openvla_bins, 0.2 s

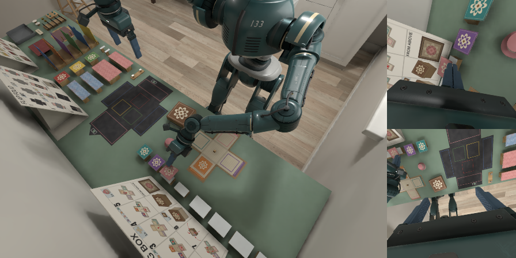R -233 -288 674, 8 49 87, -74 -55 38, 110. L -98 138 786, -49 76 43, 44 -21 87, 0. Base. Camera 1643, -8 -49 -87

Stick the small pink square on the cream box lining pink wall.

128 128 128 128 128 128 255 139 109 118 123 136 124 0 128 128 128
